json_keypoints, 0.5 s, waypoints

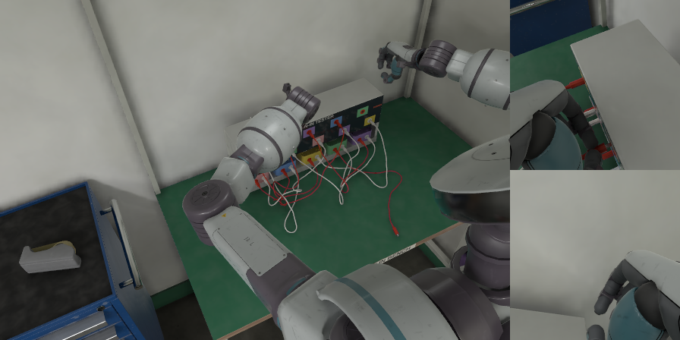R 827 -457 325, 41 17 -90, 88 -33 34, 6, tips 24 39 133, 26 78 135, 9 54 93. L 801 -67 180, 25 -41 -88, -5 -91 41, 0, tips 25 -46 133, 27 -69 136, 9 -56 78. Base. Camera -124 405 1190, 64 -25 -73, -43 -90 -8
{"right": {"points": [777.8, -476.8, 432.3, 815.4, -452.6, 320.2, 838.7, -461.2, 329.2], "thumb": [24.4, 39.2, 133.4], "index": [26.4, 77.7, 135.4], "middle": [8.7, 54.2, 92.7]}, "left": {"points": [770.2, -17.8, 285.0, 800.3, -75.8, 183.8, 801.2, -57.5, 175.6], "thumb": [25.3, -45.7, 133.5], "index": [27.2, -68.6, 135.7], "middle": [8.8, -56.4, 78.4]}, "base": [0.0, 0.0, 0.000]}

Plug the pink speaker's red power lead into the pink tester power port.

{"right": {"points": [777.3, -476.6, 432.5, 814.8, -452.3, 320.4, 838.3, -461.0, 329.5], "thumb": [24.0, 38.4, 133.3], "index": [26.6, 77.9, 135.2], "middle": [8.7, 54.7, 92.3]}, "left": {"points": [735.1, -18.1, 285.9, 768.1, -75.6, 185.4, 768.6, -57.4, 177.2], "thumb": [26.4, -52.7, 129.9], "index": [28.9, -60.1, 130.8], "middle": [8.8, -56.4, 77.4]}, "base": [-0.2, 0.0, 0.000]}
